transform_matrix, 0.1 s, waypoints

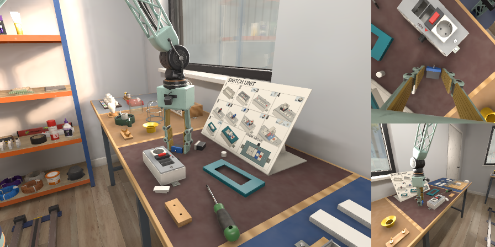R 754 -11 26, 0 0 -100, -57 82 0, 61. Base. Camera 412 -710 390, 45 83 -33, 87 -48 -3
matrix: -0.824 -0.566 0.003 0.754 -0.566 0.824 -0.001 -0.011 -0.002 -0.003 -1.000 0.026; gripper: 0.061
base: 0.000 0.000 0.000

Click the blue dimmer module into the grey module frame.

matrix: -0.819 -0.573 0.001 0.753 -0.573 0.819 -0.001 -0.012 0.000 -0.001 -1.000 0.033
base: 0.000 0.001 0.000
